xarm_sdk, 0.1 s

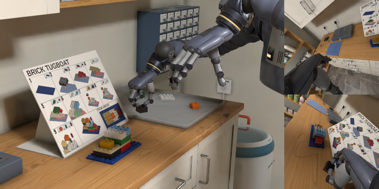R 470 -307 89, -1 0 -100, 94 33 0, 8, tips 18 30 107, 18 62 108, 7 45 63, -10 42 57, -22 42 51. L 460 282 329, 0 0 -100, -100 0 0, 96, tips 15 12 123, 21 -106 124, 4 -106 125, -13 -107 122, -28 -104 102. Camera 800 1292 589, -20 -94 -27, -98 20 2
right.set_servo_cartesian([470.0, -307.0, 89.2, -179.7, -0.3, 109.5])
right.set_gripper_position(71)
right.move_thumb(17.9, 30.1, 106.8)
right.move_index(17.8, 61.5, 108.3)
right.move_middle(6.6, 44.7, 63.1)
right.move_ring(-9.8, 42.1, 56.7)
right.move_little(-21.9, 41.7, 51.3)
left.set_servo_cartesian([459.6, 281.6, 329.2, -179.9, 0.1, -90.0])
left.set_gripper_position(850)
left.move_thumb(15.0, 12.0, 123.1)
left.move_index(21.1, -105.7, 124.2)
left.move_middle(4.0, -106.2, 125.3)
left.move_ring(-12.6, -106.9, 121.5)
left.move_little(-28.2, -104.4, 102.2)

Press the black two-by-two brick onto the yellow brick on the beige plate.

right.set_servo_cartesian([502.1, -260.5, 97.1, -179.7, -0.3, 97.0])
right.set_gripper_position(0)
right.move_thumb(17.8, 35.0, 103.9)
right.move_index(19.8, 53.4, 104.3)
right.move_middle(6.6, 44.6, 63.7)
right.move_ring(-10.8, 43.1, 55.7)
right.move_little(-21.5, 41.9, 51.1)
left.set_servo_cartesian([460.6, 282.3, 328.5, -180.0, 0.0, -90.0])
